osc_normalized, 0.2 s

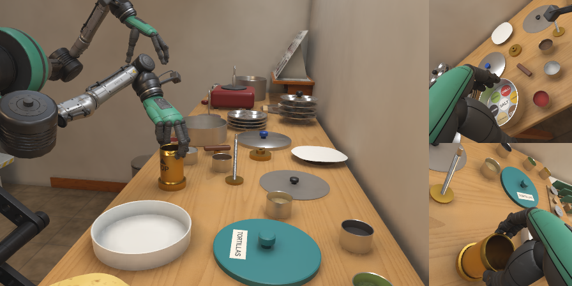R 511 139 99, 1 -1 -100, 79 -61 1, 52, tips 16 12 124, 24 79 126, 6 80 125, -10 43 55, -22 42 51. L 358 426 296, 0 0 -100, -100 0 0, 96, tips 15 12 123, 21 -106 124, 4 -106 125, -13 -107 122, -28 -104 102. Base. Camera 712 -647 384, -11 94 -31, 99 12 2

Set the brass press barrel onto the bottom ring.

[0.000, 0.007, 0.006, 0.008, -0.010, 0.010, 0.21, -0.013, -0.090, 0.025, 0.002, 0.043, 0.005, 0.002, 0.045, 0.008, 0.000, 0.000, 0.000, 0.000, 0.000, 0.000, 0.000, 0.000, 0.000, 0.000, 0.000, 0.000, -1.00, 0.000, 0.000, 0.000, 0.000, 0.000, 0.000, 0.000, 0.000, 0.000, 0.000, 0.000, 0.000, 0.000, 0.000, 0.000, 0.000, 0.000, 0.000]
